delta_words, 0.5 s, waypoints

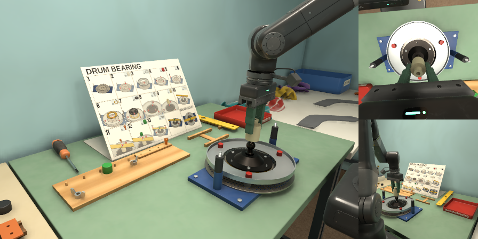R 209 251 641, 0 100 0, -70 0 -72, 36. Base. Camera 1239, 1 34 94, 100 -2 0

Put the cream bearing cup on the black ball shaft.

R left 1 down 2 away 1 tipaway 0 close 36 B500499500
